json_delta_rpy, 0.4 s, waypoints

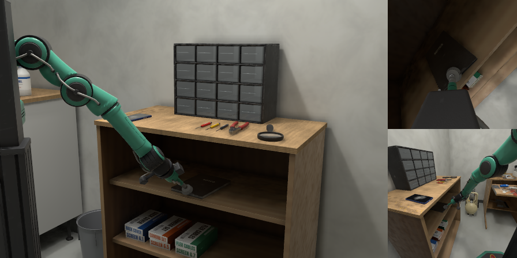R 177 -645 616, 50 -58 -65, -83 -10 -54, 40. Camera -1163 -308 1170, 94 -25 -22, -26 -97 0

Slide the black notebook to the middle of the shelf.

{"arm": {"position": {"x": 35.6, "y": -42.2, "z": 0.7}, "rotation": {"roll": -0.3, "pitch": 0.0, "yaw": -0.1}}}
